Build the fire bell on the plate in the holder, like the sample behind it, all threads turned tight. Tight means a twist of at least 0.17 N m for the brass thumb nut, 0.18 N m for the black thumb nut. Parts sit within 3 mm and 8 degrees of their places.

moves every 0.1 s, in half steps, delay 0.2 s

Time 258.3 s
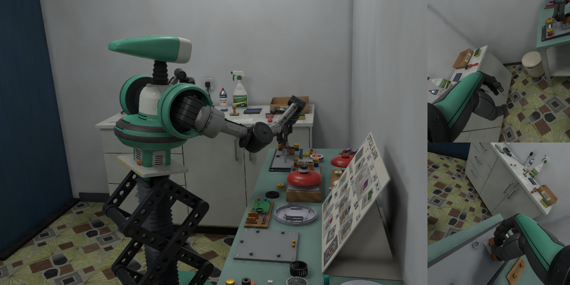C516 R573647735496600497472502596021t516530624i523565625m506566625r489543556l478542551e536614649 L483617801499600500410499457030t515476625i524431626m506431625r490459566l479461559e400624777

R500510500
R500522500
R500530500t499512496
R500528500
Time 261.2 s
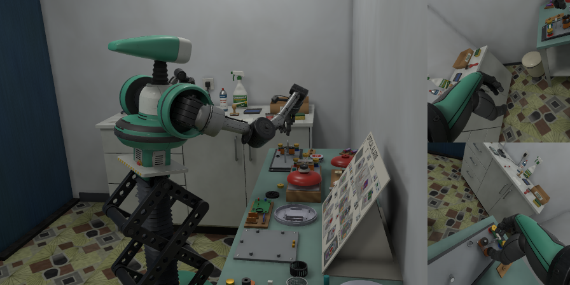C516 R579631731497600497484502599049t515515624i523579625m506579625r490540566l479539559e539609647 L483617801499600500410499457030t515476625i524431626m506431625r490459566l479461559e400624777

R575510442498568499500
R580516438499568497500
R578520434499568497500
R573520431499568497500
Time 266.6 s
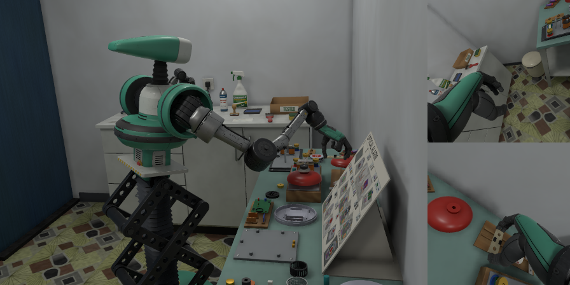C516 R614644671500600499595500469060t515510624i524584626m507585625r490543556l478541551e535621617 L483617801499600500410499457030t515476625i524431626m506431625r490459566l479461559e401624777

R447490594502498501500
R446490596502496501500e500496558
R446490596
R447490594500498500500
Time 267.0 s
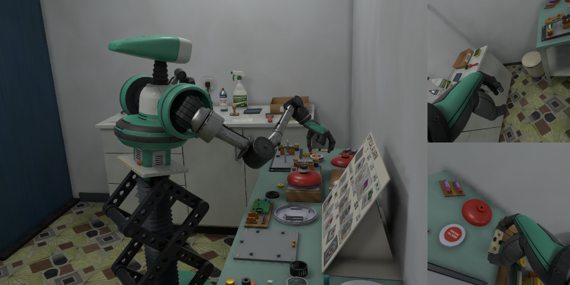C516 R601642693500600500596500471060t515510624i524584626m507585625r490543556l478541551e535622632 L483617801499600500410499457030t515476625i524431626m506431625r490459566l479461559e401624777

R447490594500498500500
R447488594502496501500
R445488593502496501500
R445490593
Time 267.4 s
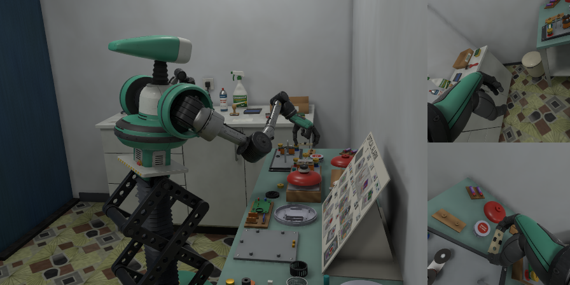C516 R592640710500600500596500472060t515510624i524584626m507585625r490543556l478541551e533621642 L483617801499600500410499457030t515476625i524431626m506431625r490459566l479461559e400624777

R447502590501498498500
R453514582501498498500
R469534554e483498532
R486542524
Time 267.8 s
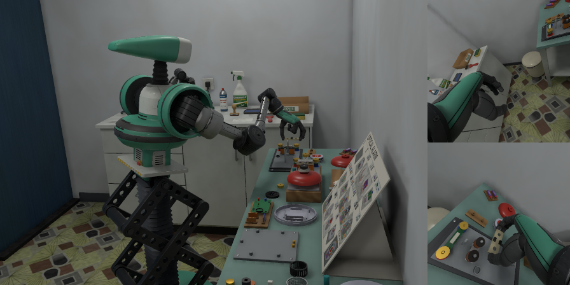C516 R581640729500600501597500474060t515510624i524584626m507585625r490543556l478541551e529618657 L483617801499600500410499457030t515476625i524431626m506431625r490459566l479461559e400624777

R499534504
hold
hold
hold
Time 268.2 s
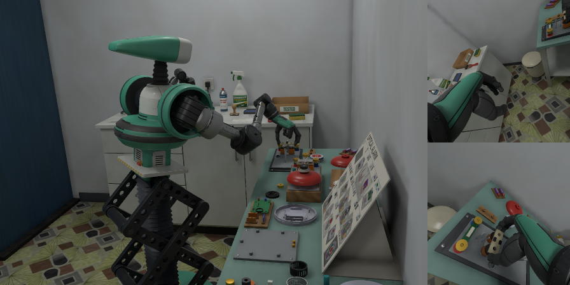C516 R578647734500600501597500474060t515510624i524584626m507585625r490543556l478541551e526619661 L483617801499600500410499457030t515476625i524431626m506431625r490459566l479461559e401624777

R498506499
R498512499501498503500
R498514499
R501510498
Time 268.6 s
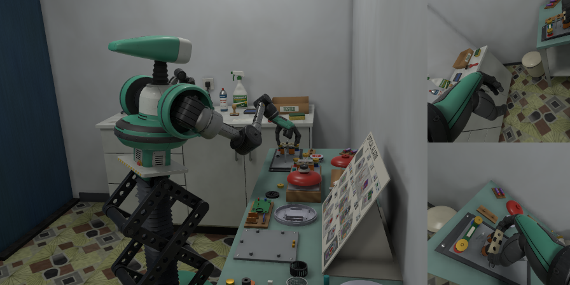C516 R578647734500600501597500474060t515510624i524584626m507585625r490543556l478541551e526619661 L483617801499600500410499457030t515476625i524431626m506431625r490459566l479461559e401624777

R500508500
R500510500
R500510500
R500508500
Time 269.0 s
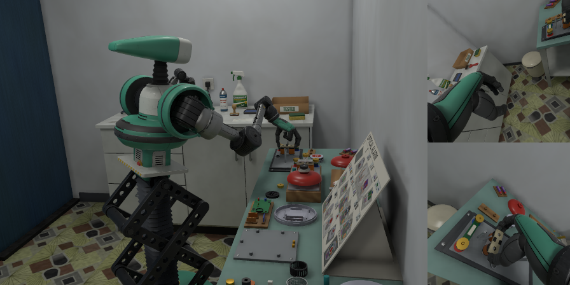C516 R578650734499600501597501475060t515510625i524585626m507585625r490543556l478541551e526620661 L483617801499600500410499457030t515476625i524431626m506431625r490459566l479461559e401624777

R500504500
R498502499
hold
hold
hold
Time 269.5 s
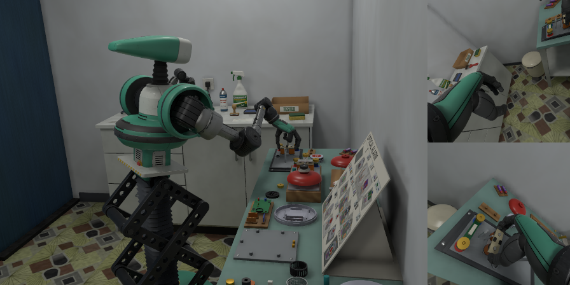C516 R578651734499600501597501475060t515510625i524584626m507585625r490543556l478541551e526621661 L483617801499600500410499457030t515476625i524431626m506431625r490459566l479461559e401624777

Rt500508500i500496500m500497500
Rt500503500i500499500m500499500
Rt500499500i500501500m500501500
Rt500499500i500501500m500501500
Rt500498500i500502500m500502500
Rt500498500i500503500m500503500
Rt500497500
Ri500501500m500501500r500498502l500499502
Rr500499504l501497503
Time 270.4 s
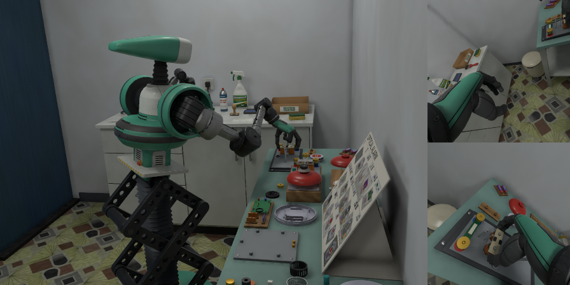C516 R578651734499600501597501475066t515507625i524588626m507588625r490543556l478541551e526621661 L483617801499600500410499457030t515476625i524431626m506431625r490459566l479461559e401624777

Rr500497504l501498505
Rr500499506
Rr500500504
Rr500500504l500500502
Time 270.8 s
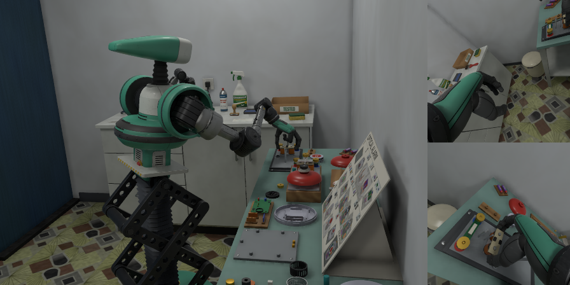C516 R578651734499600501597501475068t515505625i524588625m507589625r490540561l479539556e526621661 L483617801499600500410499457030t515476625i524431626m506431625r490459566l479461559e401624777

Rl500500502
Rr500500502
R500498500l500500502
R500490500r500500501
R500480500
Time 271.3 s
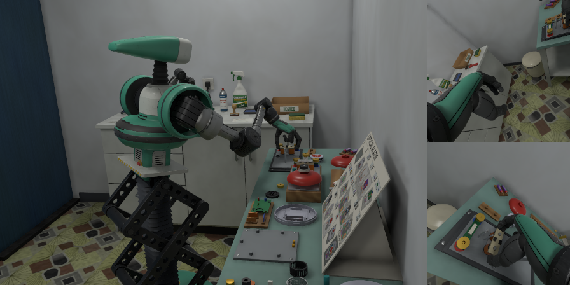C516 R578651734499600501597501475068t515505625i524588625m507589625r490540565l478539558e526621661 L483617801499600500410499457030t515476625i524431626m506431625r490459566l479461559e401624777

R500474500
R502476501
R500484500
hold
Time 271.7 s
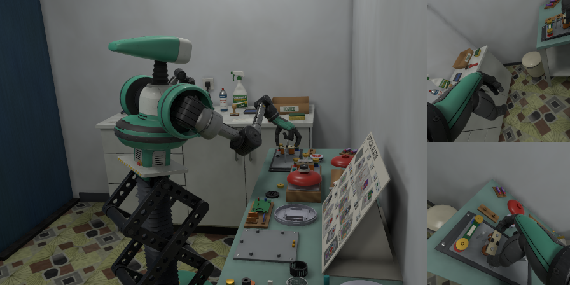C516 R578647734499600501597501475068t515505625i524588625m507589625r490540566l478539560e526620661 L483617801499600500410499457030t515476625i524431626m506431625r490459566l479461559e401624777

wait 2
Ri500501500m500499500
Rt500496500i498505500m499488498
Rt500490500i495512500m498470483
Rt500485499i494514499m499459461
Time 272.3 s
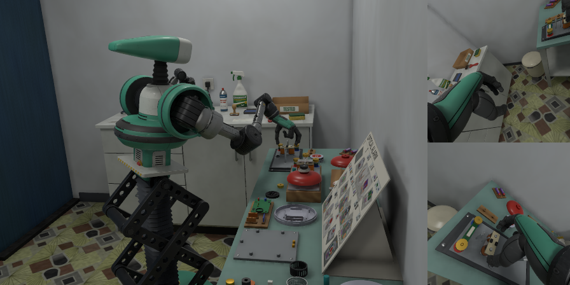C516 R578646734499600501597501475068t515505625i524589626m507588625r490540566l478539560e526619661 L483617801499600500410499457030t515476625i524431626m506431625r490459566l479461559e401624777

Rt500487498i494511498m501470456
Ri496505498m501486469
Rm501497487
Rm500499495
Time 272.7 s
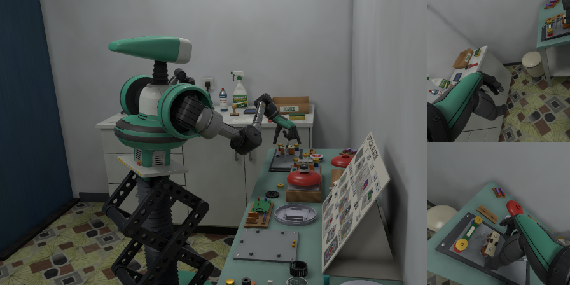C516 R578646734499600501597501475070t515489623i516605624m506544579r490540566l478539560e526619661 L483617801499600500410499457030t515476625i524431626m506431625r490459566l479461559e401624777

Rm500500498
hold
R500494500
R500472500
R500446500
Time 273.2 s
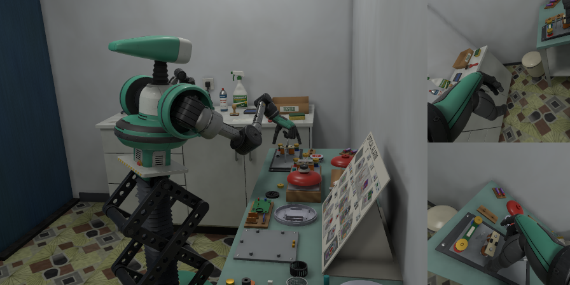C516 R578646734499600501597501475071t515488623i515605624m506543575r490540566l478539560e526619661 L483617801499600500410499457030t515476625i524431626m506431625r490459566l479461559e401624777

R500420500
R500410500
R500418500
R500438500
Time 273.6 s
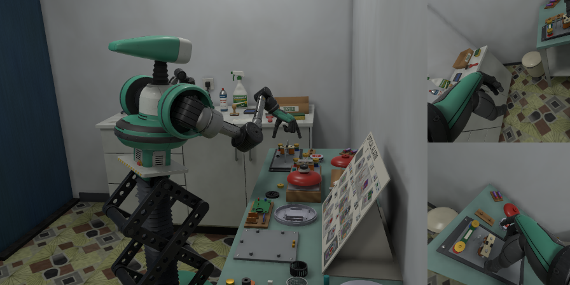C516 R578637734499600501597501475071t515488623i515605623m506543574r490540566l478539560e528616663 L483617801499600500410499457030t515476625i524431626m506431625r490459566l479461559e401624777

R500466500
hold
hold
hold
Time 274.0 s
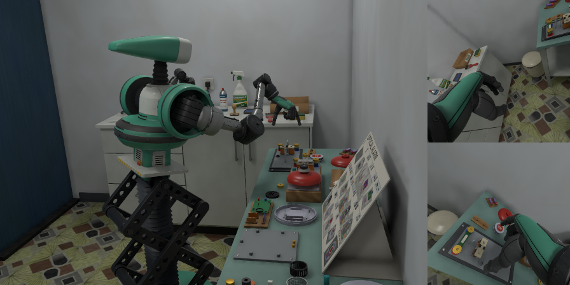C516 R578624734499600501597502475071t515488623i515606623m506543574r490540566l478539560e530609666 L483617801499600500410499457030t515476625i524431626m506431625r490459566l479461559e401624777

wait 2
R503498495e507494493
R513496487500496500500e513494484
R524492475501492503500e520492473
R533488464499488504500e525492462
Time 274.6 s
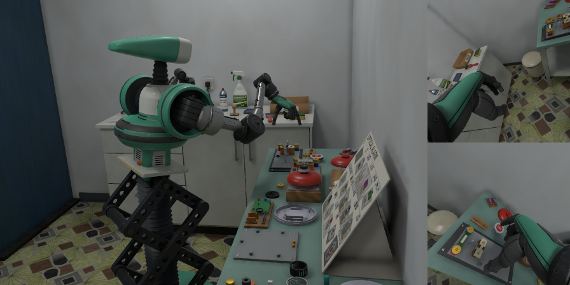C516 R579623733499600501597501476071t515488623i515606623m506543574r490540566l478539560e531609664 L483617801499600500410499457030t515476625i524431626m506431625r490459566l479461559e401624777

R542482451501482506500e533488450
R548476438501478506500e538486436
R553468424501476506500e540482421
R552460414501472506500e540476411
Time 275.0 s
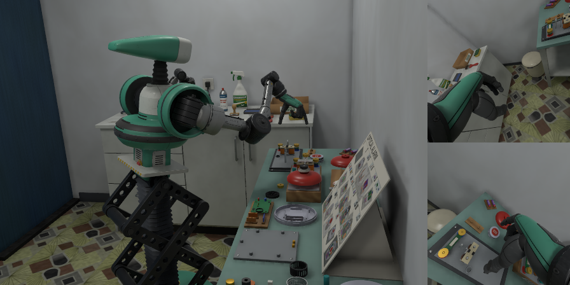C516 R587620724495600501599505487071t515488623i515606623m506543574r490540566l478539560e537607654 L483617801499600500409499457030t515476625i524431626m506431625r490459566l479461559e400624777

R548454407502470504500e536472402
R540446400502468501500e529466392
R530442393502466501500e520462386
R520436391503464499500e510460384
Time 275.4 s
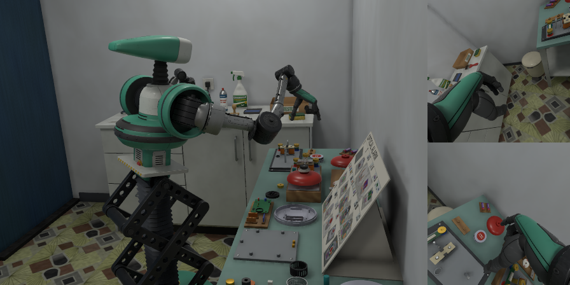C516 R597611706492600501599508508071t515488623i515606623m506543574r490540566l478539560e545601635 L483617801499600500410499457030t515476625i524431626m506431625r490459566l479461559e401624777

R508436390501464498500e500460385
R496436394501464496500e490458388
R487440400501466496500e482460394
R479446409501468496500e474462401
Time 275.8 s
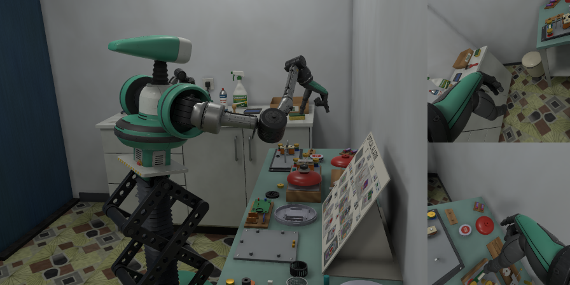C516 R600598683494600500594506533071t515488623i515606623m506543574r490540566l478539560e545593611 L483617801499600500409499457030t515476625i524431626m506431625r490459566l479461559e400624777

R473450417501472496500e469466412
R471456428501476496500e467468423
R472462441502480497500e467474435
R473474453501482498500e471482450
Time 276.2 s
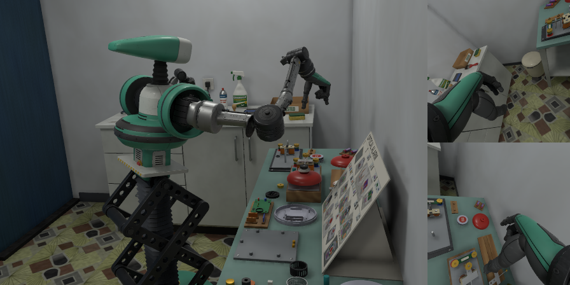C516 R596589668498600500587502550071t515488623i515606623m506543574r490540566l478539560e541587596 L483617801499600500410499457030t515476625i524431626m506431625r490459566l479461559e401624777

R479480467501486498500e479486467
R486486478498492499500e486490478
R492494490
hold
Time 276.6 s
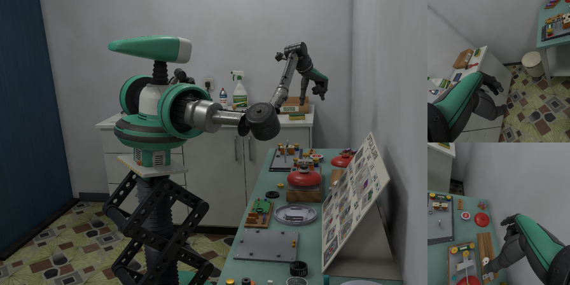C516 R591583659500600500580500560071t515488623i515606623m506543574r490540566l478539560e535582584 L483617801499600500410499457030t515476625i524431626m506431625r490459566l479461559e400624777

R500500500
hold
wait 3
Re508520513
R500498500e513540523
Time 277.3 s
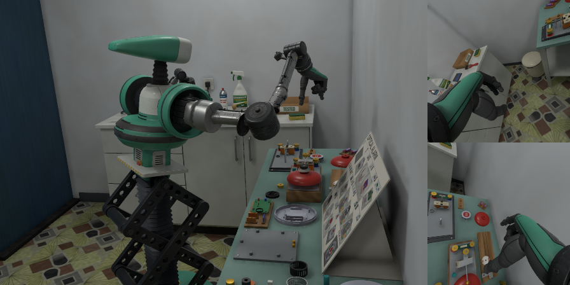C516 R590583658500600500580500560071t515488623i515606623m506543574r490540566l478539560e534582584 L483617801499600500410499457030t515476625i524431626m506431625r490459566l479461559e400624777

Re517546533
Re516546537
R500500500e517548543
Re517550550
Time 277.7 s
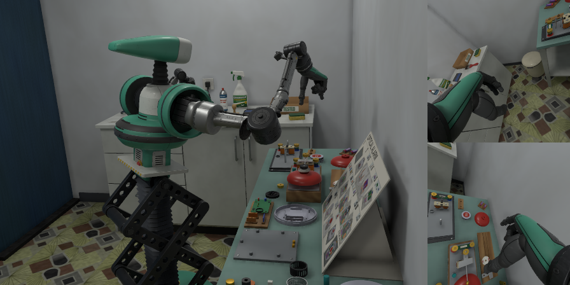C516 R590583658500600500580500560071t515488623i515606623m506543574r490540566l478539560e537588588 L483617801499600500410499457030t515476625i524431626m506431625r490459566l479461559e401624777

Re516548556
Re514546562
Re508534549
R500500500
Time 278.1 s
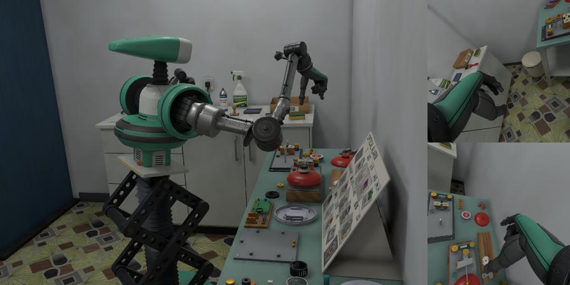C516 R590583658500600500580500560071t515488623i515606623m506543574r490540566l478539560e540598598 L483617801499600500410499457030t515476625i524431626m506431625r490459566l479461559e401624777

hold
hold
hold
R500498500
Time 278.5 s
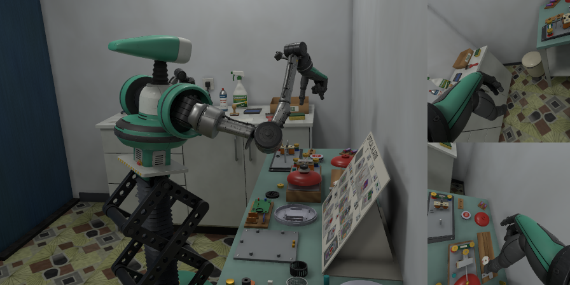C516 R590583658500600500580501560071t515488623i515606623m506543574r490540566l478539560e541602604 L483617801499600500410499457030t515476625i524431626m506431625r490459566l479461559e400624777

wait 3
R494510465501510498500t500509502i500490502e481498449
R486522431501522498500t500515502i500485502e457490399
R482530409502528501500t500516501i500483501e437478374
R482528409502528501500t500512500i500487500e425464378
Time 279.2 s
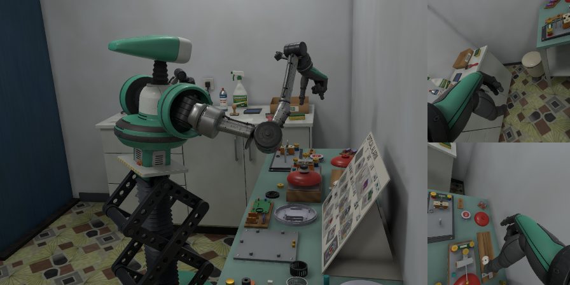C516 R590585654500600500583500556064t515492624i515600625m506543574r490540566l478539560e537601594 L483617802499600500409499457030t515476625i524431626m506431625r490459566l479461559e401624777

R482528411499528502500t500510500i500488500e427474401
R483526417499526502500t499513500i499487500e443514445
R483530414499528502500t500513500i500488500e457554481
R483534402500532500500t500510500i500488500e454566489
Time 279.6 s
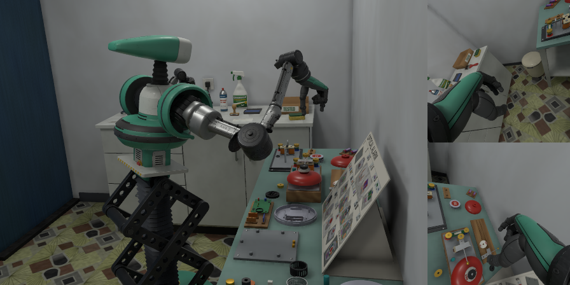C516 R586590636500600500592500539038t515509625i515582625m506543574r490540566l478539560e524598575 L483617801499600500409499457030t515476625i524431626m506431625r490459566l479461559e401625777

R481538391499534502500t500509500i500489500e443556481
R480538386499534502500t500509500i500495500e436542474
R479536387499534502500t500500499e435538478
R478538389498536503500t500504499i500493499m500500499r500500499l501500499e436534481
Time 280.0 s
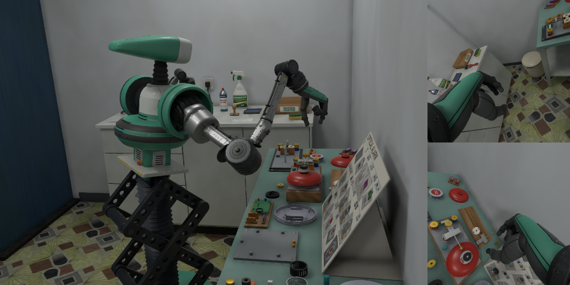C516 R583596619501600501598499521020t515521625i515569626m506543574r490540566l478539560e516608573 L483617801499600500410499457030t515476625i524431626m506431625r490459566l479461559e401625777

R480536389498536503500t500502500i500498500m500501500r500500501l501500500e442536490
R480538389499536502500m500501500r500500501e439530491
R479540387499536502500t500499500i500501500m500500501e441528492
R479538387499536502500t500504499i500496499m500500499r500500499l500500499e447526496
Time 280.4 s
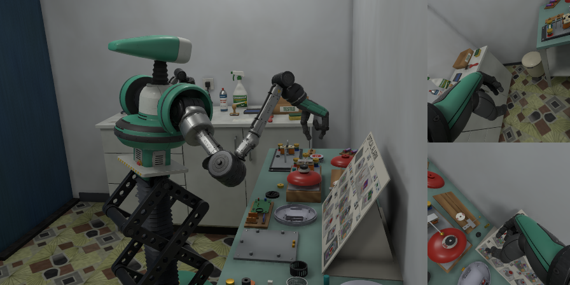C516 R579604594500600501600500494012t515527624i515563625m506544574r490540566l479539559e500617568 L483617801499600500410499457030t515476625i524431626m506431625r490459566l479461559e400624777

R479540387499536502500t500502500i499500500m500499500r500500499l499500500e455528503
R480540389499536502500t500504499i500497499l500500499
R479540387499534502500t500507499i501494499m500500497r500500497l500501498
R478540389499534502500t500500501i500502500m500501500r500500501l501500500
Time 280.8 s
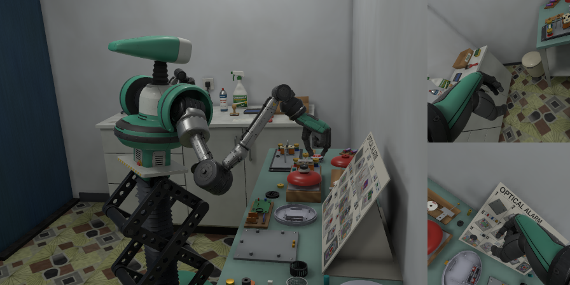C516 R575610574500600501596500473009t515529624i515562625m506544574r490540566l479539559e493621568 L483617801499600500410499457030t515476625i524431626m506431625r490459566l479461559e401625777

R478538389499536502500t500498501m500500501r500500501
R479540390499536502500m500500502
R479540390499536502500l500500501
R478540392499536502500e484500499
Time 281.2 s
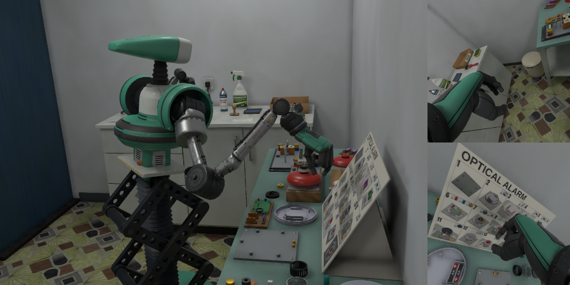C516 R571617552500600500587500450008t515531624i516562625m506544574r490540566l479539559e486624569 L483617801499600500410499457030t515476625i524431626m506431625r490459566l479461559e401624777

R479540390500534500500e489496495
R479540390500534500500
R478542389500536500500
R478540392499536502500
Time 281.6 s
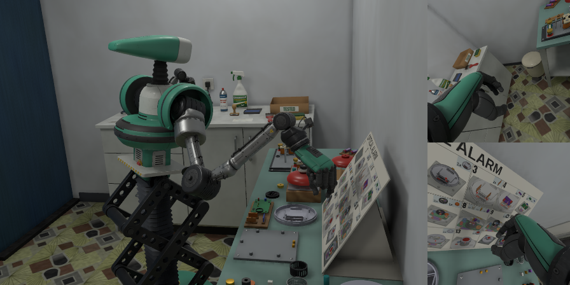C516 R568624530500600501572500431010t515529624i515564625m506544574r490540566l479539560e484624568 L483617801499600500409499457030t515476625i524431626m506431625r490459566l479461559e401624777

R478540392499536502500
R478540392499536502500
R480544393499534502500
R481550399500534500500
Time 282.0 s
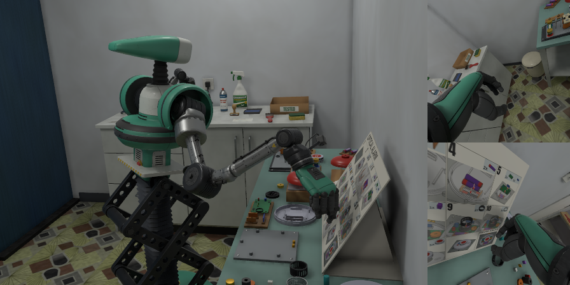C516 R563632508500600501553501415010t515529624i515564625m506544574r490540566l479539560e486622567 L483617801499600500410499457030t515476625i524431626m506431625r490459566l479461559e401624777

R484558412500530500500
R489564445499520502500
R492562476
R496542495
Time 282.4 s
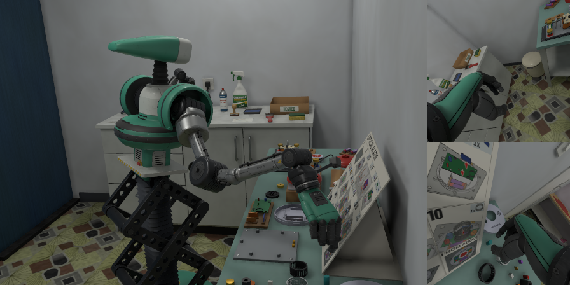C516 R560642486500600502531501405010t515529624i515564625m506544574r490540566l479539560e492615565 L483617801499600500410499457030t515476625i524431626m506431625r490459566l479461559e401624777

hold
hold
R500502500
hold
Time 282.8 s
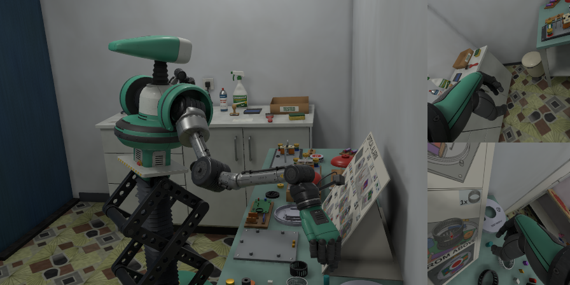C516 R559649484499600501529501404010t515529624i515564625m506544574r490540566l479539560e492617565 L483617801499600500410499457030t515476625i524431626m506431625r490459566l479461559e401624777

hold
R500514500498500499500
R499528502e489508502
R497538501
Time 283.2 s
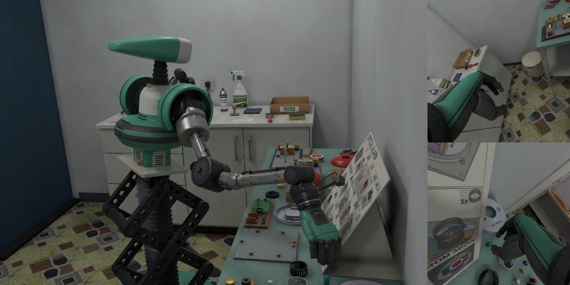C516 R559649484499600501529501404010t515529624i515564625m506544574r490540566l479539560e492617566 L483617801499600500410499457030t515476625i524431626m506431625r490459566l479461559e401624777

R498534499
R500526500
R502516501
R499508502
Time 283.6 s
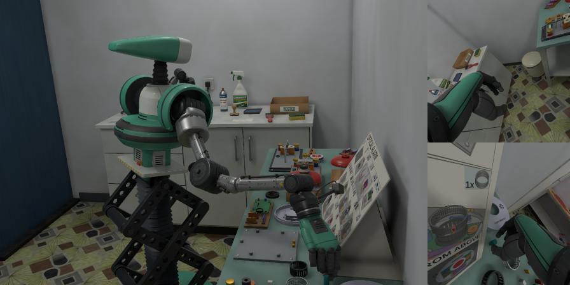C516 R559655484499600500529500404010t515529624i515564625m506544574r490540566l479539560e491618566 L483617801499600500410499457030t515476625i524431626m506431625r490459566l479461559e401624777

hold
R500500500
Rt500503500i500499500
R500500500t500505500i500497500
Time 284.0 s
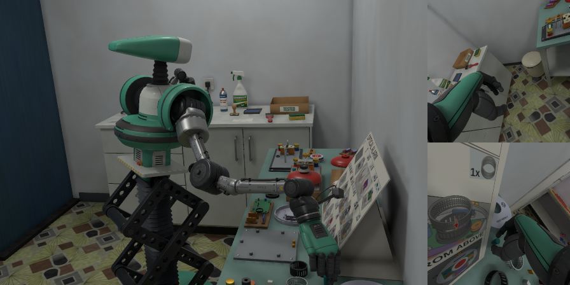C516 R559658484500600500529500404010t515529624i515564625m506544574r490540566l479539560e491619566 L483617801499600500410499457030t515476625i524431626m506431625r490459566l479461559e401624777

Rt500505500
Rt500505500i500497500
Rt500504500i500497500
Rt500504500i500496500
Rt500504499i500497499
